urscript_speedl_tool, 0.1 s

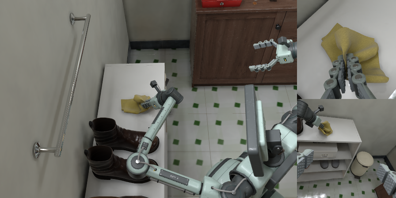R 370 991 921, -83 49 29, 31 -3 95, 116. L -102 1250 886, -57 73 37, 61 8 79, 4. Camera 1562, -6 81 59, 100 7 0

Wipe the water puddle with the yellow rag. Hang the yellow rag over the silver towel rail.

speedl(in_tool([0.000, 0.000, 0.000, 0.00, 0.00, 0.00]), a=5) # right
rq_move(0) # right
speedl(in_tool([0.148, -0.056, -0.174, 0.25, 0.30, 0.46]), a=5) # left
rq_move(243) # left
